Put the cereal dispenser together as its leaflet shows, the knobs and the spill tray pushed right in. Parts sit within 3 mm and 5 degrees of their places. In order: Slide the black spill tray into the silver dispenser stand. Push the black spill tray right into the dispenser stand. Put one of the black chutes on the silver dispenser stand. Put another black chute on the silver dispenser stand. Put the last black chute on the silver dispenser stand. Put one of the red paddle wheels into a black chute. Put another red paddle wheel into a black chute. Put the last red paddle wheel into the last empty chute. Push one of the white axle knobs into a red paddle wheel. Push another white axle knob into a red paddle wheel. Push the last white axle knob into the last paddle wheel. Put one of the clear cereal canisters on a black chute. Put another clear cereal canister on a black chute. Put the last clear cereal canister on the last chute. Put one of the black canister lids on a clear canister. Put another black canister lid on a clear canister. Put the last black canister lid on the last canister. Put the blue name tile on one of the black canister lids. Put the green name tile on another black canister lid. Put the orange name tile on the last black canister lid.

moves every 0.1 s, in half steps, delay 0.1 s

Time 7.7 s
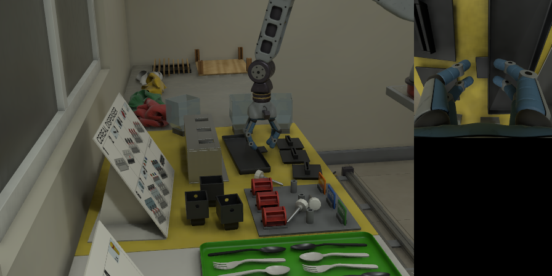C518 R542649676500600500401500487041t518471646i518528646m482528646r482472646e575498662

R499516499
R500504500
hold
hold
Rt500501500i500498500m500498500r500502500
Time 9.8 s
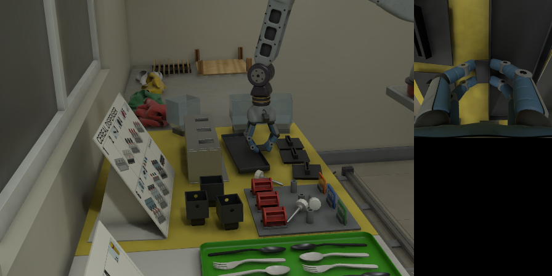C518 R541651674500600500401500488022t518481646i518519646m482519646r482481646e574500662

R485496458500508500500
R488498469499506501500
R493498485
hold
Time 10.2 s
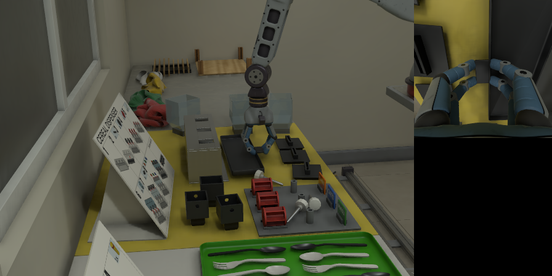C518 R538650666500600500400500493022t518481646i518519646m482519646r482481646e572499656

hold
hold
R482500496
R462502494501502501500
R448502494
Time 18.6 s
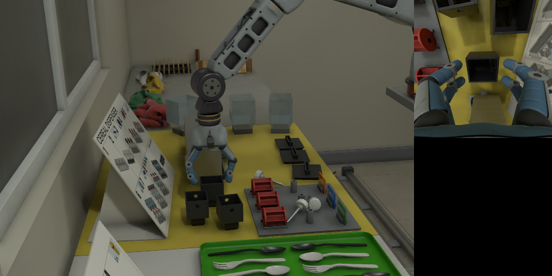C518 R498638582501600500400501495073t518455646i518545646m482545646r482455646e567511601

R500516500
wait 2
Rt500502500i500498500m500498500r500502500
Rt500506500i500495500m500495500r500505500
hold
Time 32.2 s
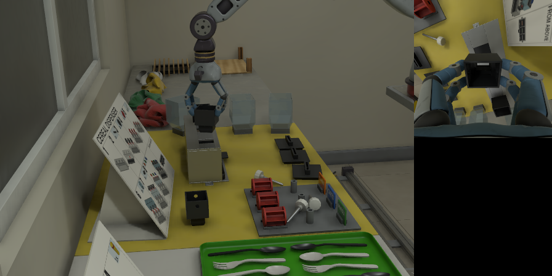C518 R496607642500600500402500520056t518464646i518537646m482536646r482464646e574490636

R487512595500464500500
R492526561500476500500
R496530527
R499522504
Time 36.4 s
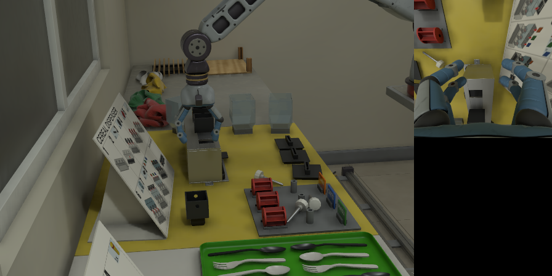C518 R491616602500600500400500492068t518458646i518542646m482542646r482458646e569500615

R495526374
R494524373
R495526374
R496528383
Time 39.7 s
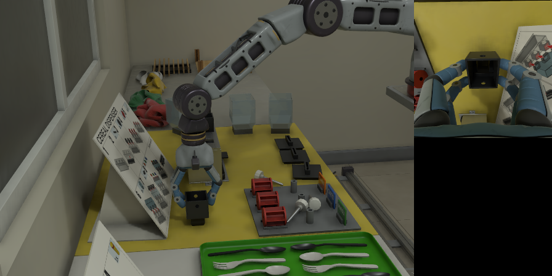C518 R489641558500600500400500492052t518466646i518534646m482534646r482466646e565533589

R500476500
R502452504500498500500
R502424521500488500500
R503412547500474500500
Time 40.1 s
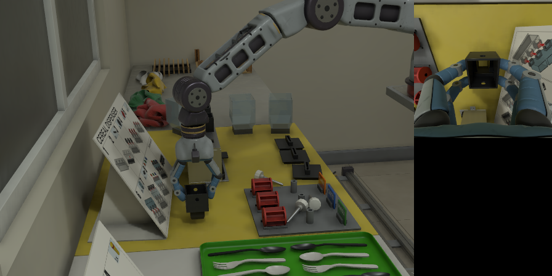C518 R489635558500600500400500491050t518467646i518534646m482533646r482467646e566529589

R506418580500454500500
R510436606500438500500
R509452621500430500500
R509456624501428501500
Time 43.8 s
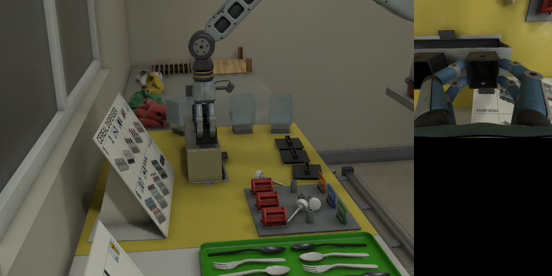C518 R495620634500600500507500400057t518463646i518536646m482536646r482464646e569498631

Rt500499500r500498500
R500488500
R500468500
R508448488500510500500
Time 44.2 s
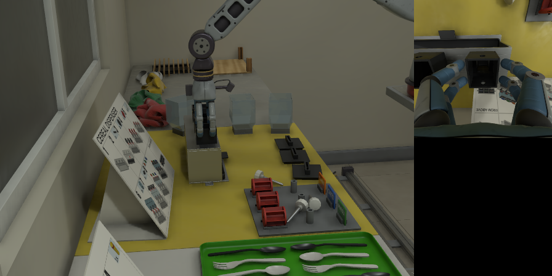C518 R495618634500600500507500400064t518460646i518540646m482540646r482460646e569498631

R522434471500528500500
R543450449500550500500
R559490429500570500500
R570530415499582499500
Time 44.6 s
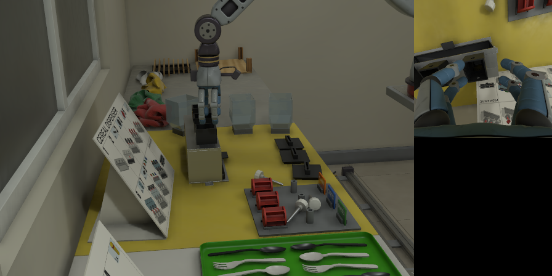C518 R499608629500600500489500401064t518460646i518540646m482540646r482460646e575488628

R574544410499586499500
R576544412500586500500
R574546410500586500500
R574546410499588499500
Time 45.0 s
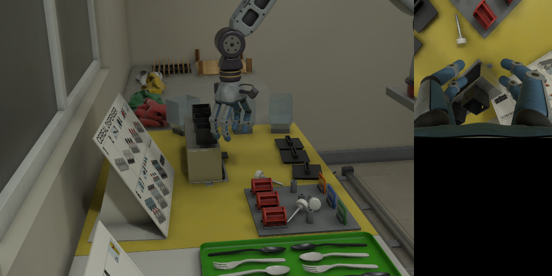C518 R516616609500600500431500428064t518460646i518540646m482540646r482460646e578484618

R573546412497588500500
R567548421499580501500
R556552432500566500500
R538550454499546499500
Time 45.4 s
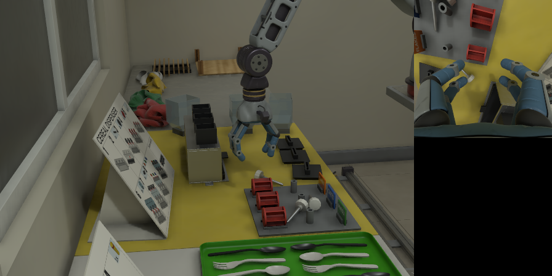C518 R530626592500600500403500477064t518460646i518540646m482540646r482460646e581484607

R521542475499526499500
R507530493
R501516499
hold
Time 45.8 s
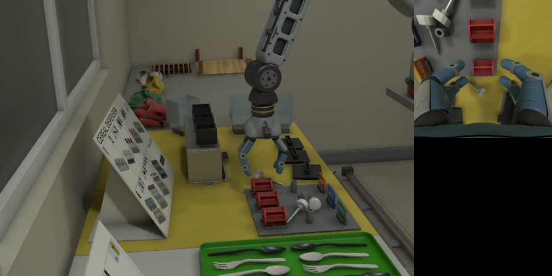C518 R534633588500600500400500493064t518460646i518540646m482540646r482460646e579489601

hold
hold
R500522503
R500542506
R500550506500502500500
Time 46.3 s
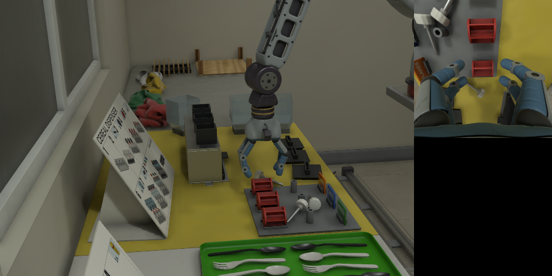C518 R534637588500600500400500493064t518460646i518540646m482540646r482460646e578490601

R499538501
R499524499
hold
hold
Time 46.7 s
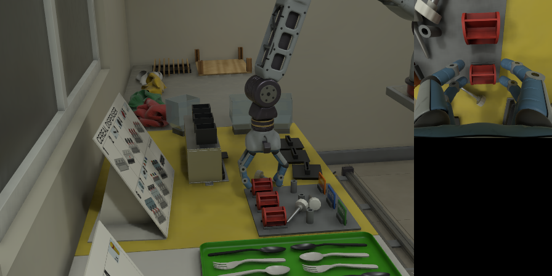C518 R534643588500600500400500494064t518460646i518540646m482540646r482460646e574496601

hold
Rm500491500r500509500
Rm500490500r500510500
Rm500487498r500513498
Rm500487497r500513497
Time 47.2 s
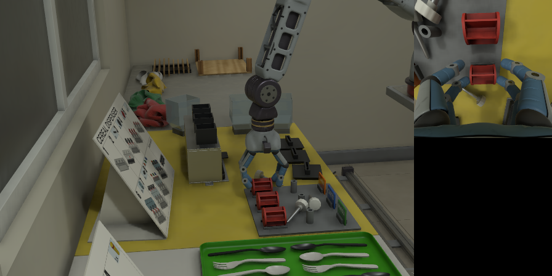C518 R534643588500600500400500494064t518460646i518540646m482533646r482467647e574496601

Rm500487497r500513497
hold
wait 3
R500476500
R500450503
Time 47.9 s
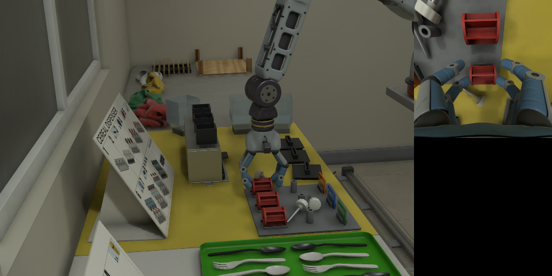C518 R534643588500600500400500494064t518460646i518540646m482532646r482468646e574496601

R497418506
R495400514
R489384529
R481384546
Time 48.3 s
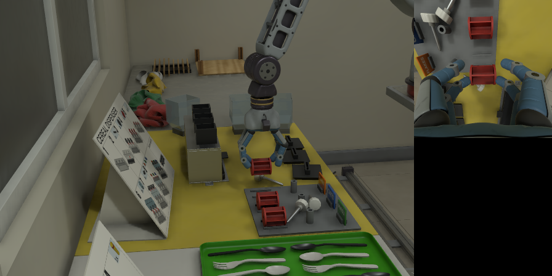C518 R533626590500600500400500494064t518460646i518540646m482532646r482468646e580486603

R470396566
R462412583
R456436599
R453454610
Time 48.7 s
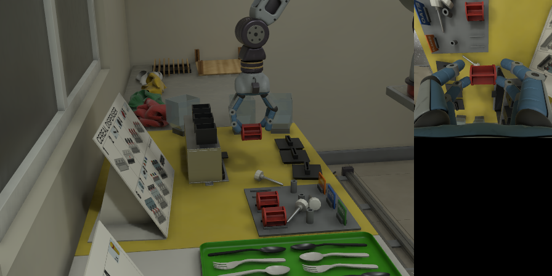C518 R527606604500600500400500494064t518460646i518540646m482532646r482468646e588473614

R451472616
R449482617501500501500
R448490619
R449492620
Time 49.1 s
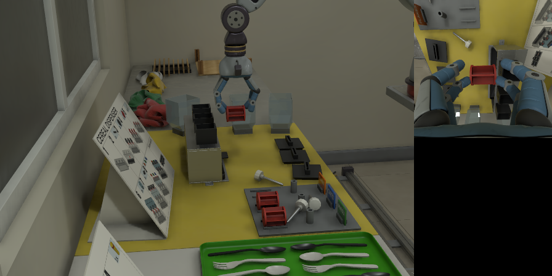C518 R517601627500600499400500494064t518460646i518540646m482532646r482468646e587473626

R449494620
R448494619
R448494619
R448494619
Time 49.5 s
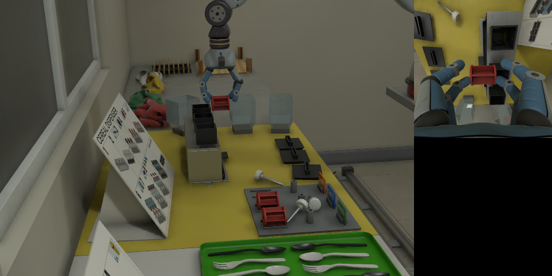C518 R506599652500600499400500494064t518460646i518540646m482532646r482468646e582479639

R449494620
R449496617501502501500
R455502606
R461514587
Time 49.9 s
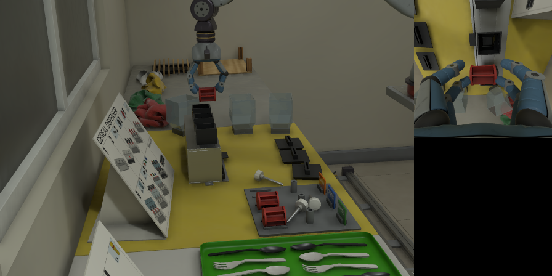C518 R498598673500600499400500494064t518460646i518540646m482532646r482468646e577489651

R476526554
R489532526
R497522506
hold
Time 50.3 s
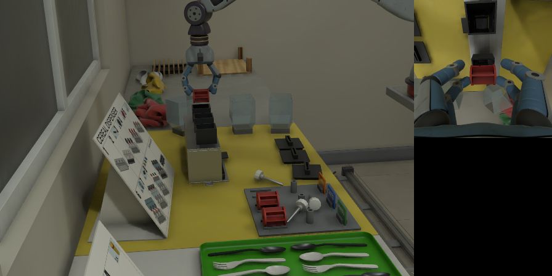C518 R492603685499600500400499495064t518460646i518540646m482532646r482468646e573499658

hold
hold
hold
R501500499500500506500
R504502498500500511500
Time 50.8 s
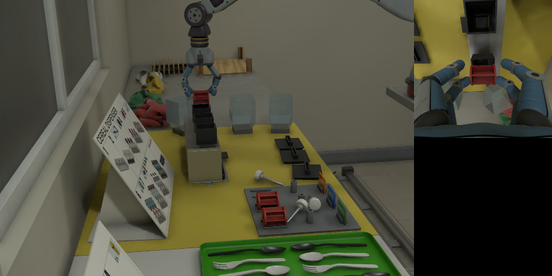C518 R492604685499600500400499495064t518460646i518540646m482532646r482468646e573499658

R506502500500500514500
R507504501499500513500
R504506501499500510500
R504512501
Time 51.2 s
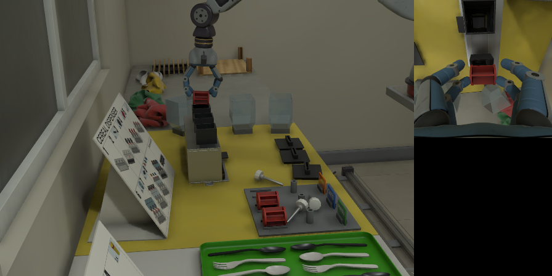C518 R493604685491600500401491495064t518460646i518540646m482532646r482468646e576494658

R503510500
R506504500
R503502500500500497500
R499504501501500493500
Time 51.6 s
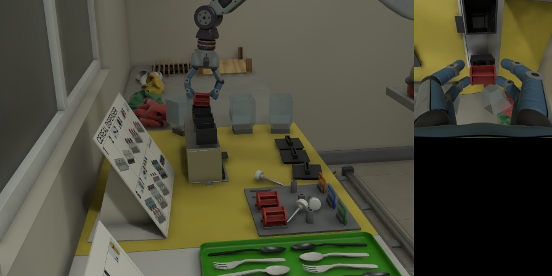C518 R494606685489599500401489495064t518460646i518540646m482532646r482468646e576494659

R497506500500500492500
R497504500500500492500
R496504499501502493500
R494508500501500493500
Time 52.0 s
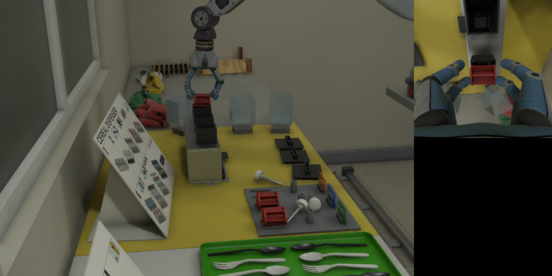C518 R494607686494600500400494495064t518460646i518540646m482532646r482468646e575496659

R494518500501500493500
R494532500501500493500
R494536497
R497534500
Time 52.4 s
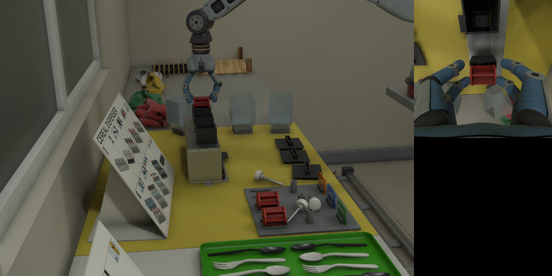C518 R493609686498600500400498495064t518460646i518540646m482532646r482468646e572502659

R500520500
hold
hold
hold
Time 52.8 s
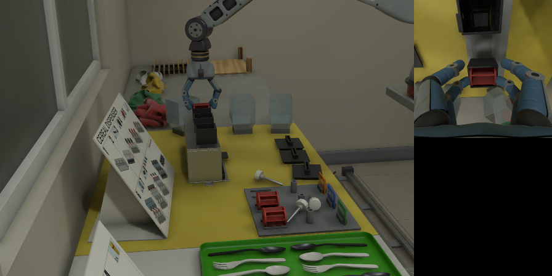C518 R492615685499600501400499495064t518460646i518540646m482532646r482468646e570505659

hold
Rm500511500r500489500
Rm500512501r500488501
Rm500513501r500487501
Rm500507500r500493500
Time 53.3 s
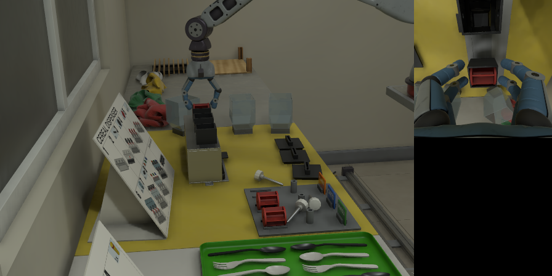C518 R492615685499600501400499495064t518460646i518540646m482541647r482459647e570505659

Rm500500499r500500499
Rm500497500r500503500
hold
Rr500502500
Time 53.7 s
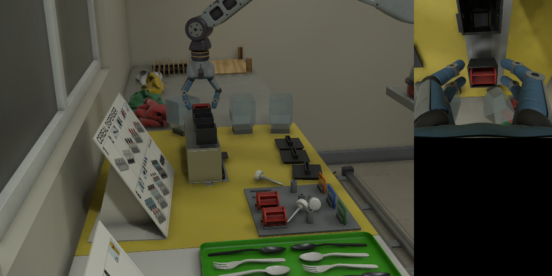C518 R492615685499600501400499495064t518460646i518540646m482542646r482457646e570505659

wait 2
R500478500m500499500r500501500
R503456491
R515446461m500499500
R526460426499500499500r500501500
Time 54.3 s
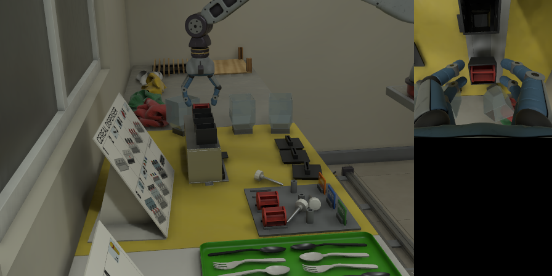C518 R492610685499600501400499495064t518460646i518540646m482541647r482459646e572502658

R537478397
R541496384
R544502376
R544504376
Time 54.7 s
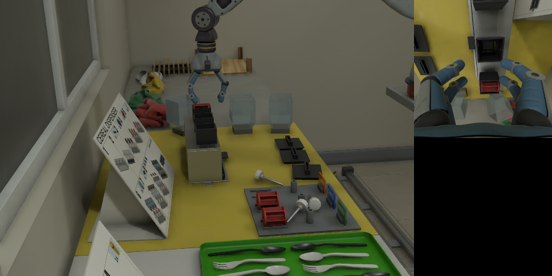C518 R499605667499600500400499495064t518460646i518540646m482541647r482460646e576490648

R545504377
R545504377499498499500
R546504376
R545504377
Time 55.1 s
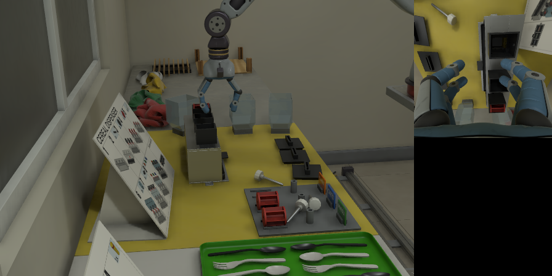C518 R508606642499600501400499495064t518460646i518540646m482541647r482460646e580482635

R545504377
R545504377
R546504376
R545504377
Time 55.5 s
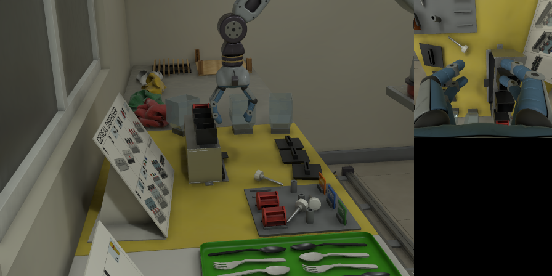C518 R516607620500600501400500494064t518460646i518540646m482541647r482460646e584477622

R544504376
R544506376499498499500
R545512377
R544526382
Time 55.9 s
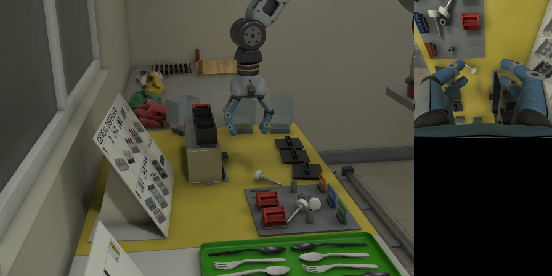C518 R525608595500600501400500494064t518460646i518540646m482541647r482460646e588475608

R540552394
R533574410
R523590439
R512594464
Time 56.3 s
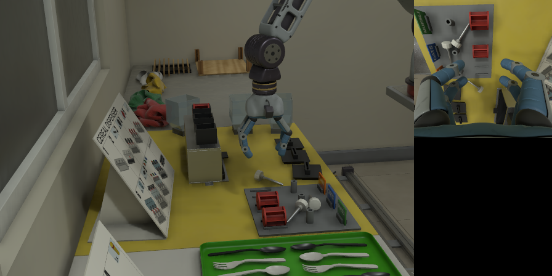C518 R534617570500600501400500493064t518460646i518540646m482541647r482460646e588481594

R505578486
R501552496
R500524500
hold
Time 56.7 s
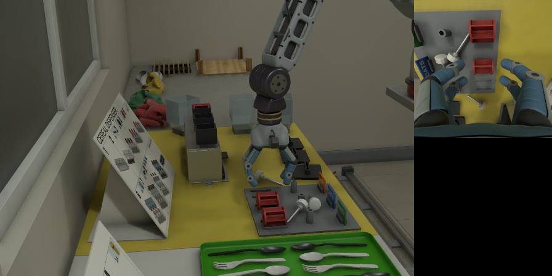C518 R535633565500600501400500493064t518460646i518540646m482541647r482460646e582491588

hold
hold
R500522503
R500544506
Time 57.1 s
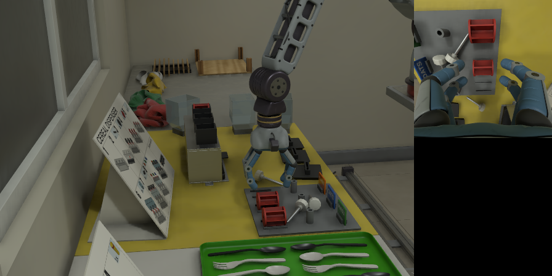C518 R535634565500600500400500493064t518460646i518540646m482541647r482460646e582492588

R500554506
R500540503499500501500
R500524500
hold
